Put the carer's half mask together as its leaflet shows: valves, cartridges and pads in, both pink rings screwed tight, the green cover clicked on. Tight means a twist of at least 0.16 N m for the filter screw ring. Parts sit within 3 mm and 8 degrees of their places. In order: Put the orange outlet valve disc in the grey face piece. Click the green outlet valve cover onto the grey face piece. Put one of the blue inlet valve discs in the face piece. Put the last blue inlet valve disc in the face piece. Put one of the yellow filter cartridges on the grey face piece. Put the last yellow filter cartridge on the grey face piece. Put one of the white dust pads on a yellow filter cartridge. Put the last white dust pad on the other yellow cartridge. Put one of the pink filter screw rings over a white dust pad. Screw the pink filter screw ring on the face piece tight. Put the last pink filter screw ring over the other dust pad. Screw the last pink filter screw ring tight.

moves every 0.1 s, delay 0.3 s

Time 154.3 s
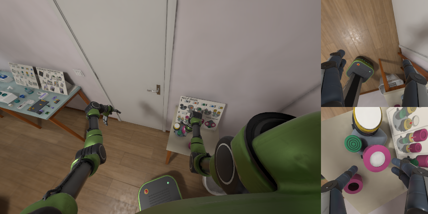C552 R562730359509597524555475580077t500452645i512546646m488547646e551656276 L394701376499600504564497577126t500575645i512426647m488426647e418636281

R511502470495537507500
R511502471495538507500
R511502471495538507500
R512503471495538507500
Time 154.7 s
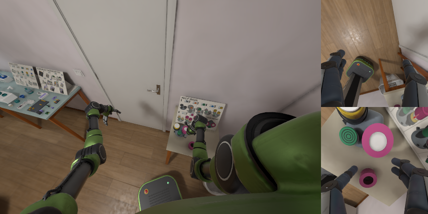C552 R566730350510598515584484552077t500452645i512546646m488547646e551657270 L394700376499600504564497577126t500575645i512426647m488426647e418636281

R512504471496537507500
R512507471496537507500
R510512474496534506500
R509518477496530505500
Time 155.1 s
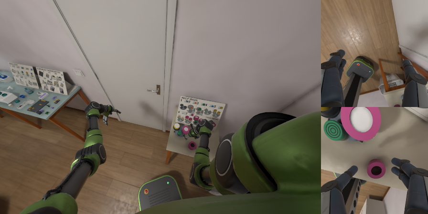C552 R570732340506600506599494510077t500452645i512546646m488547646e549658261 L394701376499600504564497577126t500575645i512426647m488426647e418636281

R506520484497520504500
R503518490
R501512496
hold
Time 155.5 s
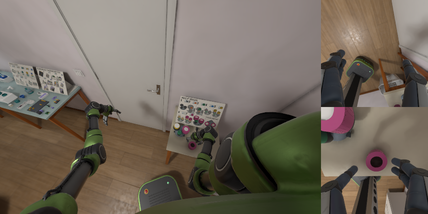C552 R572736333500600500597500477077t500452645i512546646m488547646e547658257 L394700376499600504564497577126t500575645i512426647m488426647e418636281

hold
hold
hold
hold
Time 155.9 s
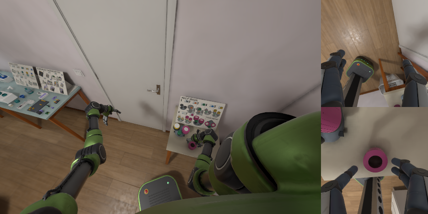C552 R573739332499600500596501473077t500452645i512546646m488547646e547658257 L394700376499600504564497577126t500575645i512426647m488426647e418636281

hold
R500508499500500499500
R500516498
R500521498
R500520498
R500517499501501500500
R500514499
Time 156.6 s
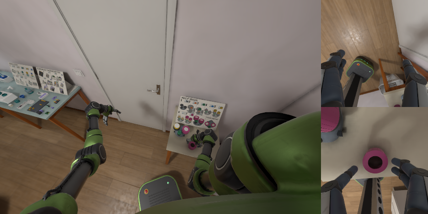C552 R573741332500600500596500473077t500452645i512546646m488547646e547658257 L394701376499600504564497577126t500575645i512426647m488426647e418636281

R500510499
hold
hold
hold
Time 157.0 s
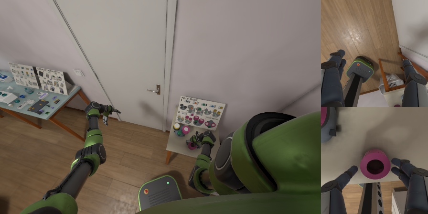C552 R573747332500600500596500473077t500452645i512546646m488547646e548658258 L394700376499600504564497577126t500575645i512426647m488426647e418636281

hold
Rt500509500i500491500m500491500
Rt500504500i500497500m500497500
Rt500515498i500488499m500489499
Rt500505500i500495500m500495500
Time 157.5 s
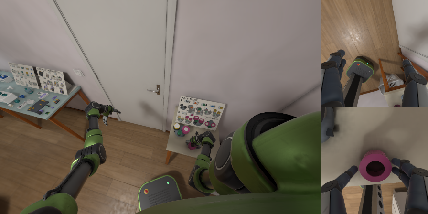C552 R573749332500600500596500473074t500454645i512545646m488545647e548658259 L394700376499600504564497577126t500575645i512426647m488426647e418636281

Rt500499500i500500501m500495500
Rt500513498i500490499m500491499
Rt500528494i500479497m500481497
Rt500538488i500471493m500473494
R500493499i500471493m500472494
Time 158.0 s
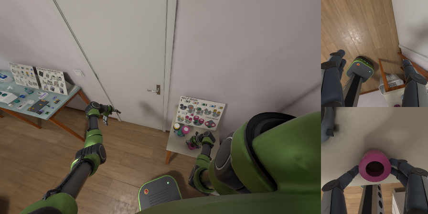C552 R573749332500600500596500473064t500459645i512541647m488540646e548658259 L394700376499600504564497577126t500575645i512426647m488426647e418636281

R500483499t500536488i500469493m500470493
R500468499
R500455499t500534489i500470493m500471493
R498446502500499500500
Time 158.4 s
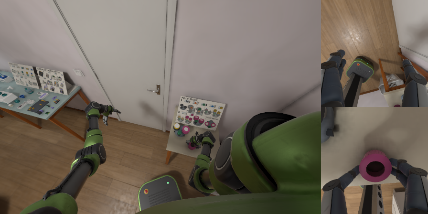C552 R573749332500600500596500473060t500463645i512540647m488539646e548658259 L394700376499600504564497577126t500575645i512426647m488426647e418636281

R494441507500497500500
R486445516499494500500
R476455529499489500500
R467468541499485500500
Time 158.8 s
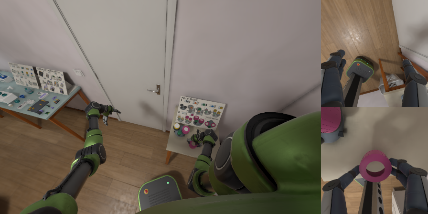C552 R572735332500600501596500473060t500463644i512540647m488539646e546658255 L394700376499600504564497577126t500575645i512426647m488426647e418636281

R461481550500482500500
R457490555500481500500
R456495557500480501500
R455497556500480501500
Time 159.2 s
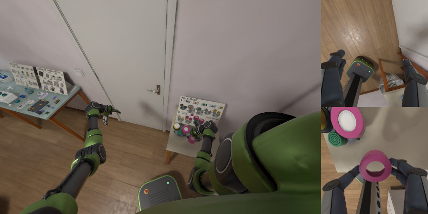C552 R567722340501600500598499482060t500463644i512540647m488539646e548658258 L394700376499600504564497577126t500575645i512426647m488426647e418636281

R456498554500481501500
R459499550501482501500
R464501545501484501500
R472504535501487501500
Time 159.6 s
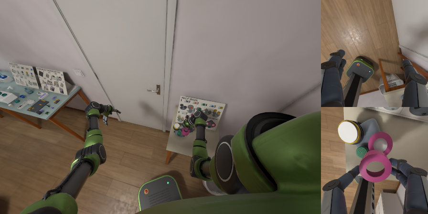C552 R554720357501600499600499503060t500463644i512540647m488539646e551657273 L394700376499600504564497577126t500575645i512426647m488426647e418636281

R482508522
R491509510
hold
hold
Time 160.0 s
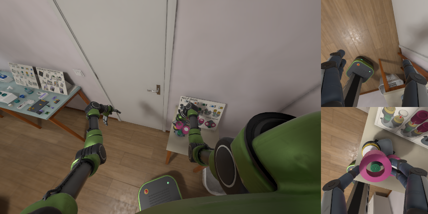C552 R542720372501600500598499521060t500463644i512540647m488539646e551652290 L394701376499600504564497577126t500575645i512426647m488426647e418636280

hold
hold
hold
hold
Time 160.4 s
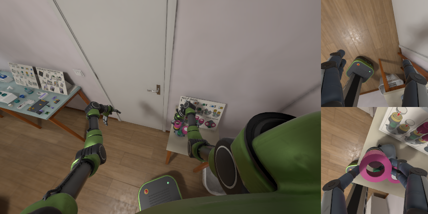C552 R540723374500600500597500524060t500463644i512540647m488539646e550651293 L394700376499600504564497577126t500575645i512426647m488426647e418636280

Rt500533490i500471493m500472494
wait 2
R499505498500499498500
R498510498501499497500
R498515498
R499516499
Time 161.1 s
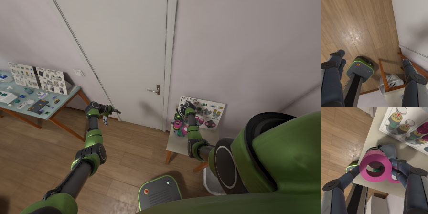C552 R540723375500600500597500524060t500463645i512540647m488539646e550651294 L394700376499600504564497577126t500575645i512426647m488426647e418636280

R500516499
R500516499
R500515499
R500514498
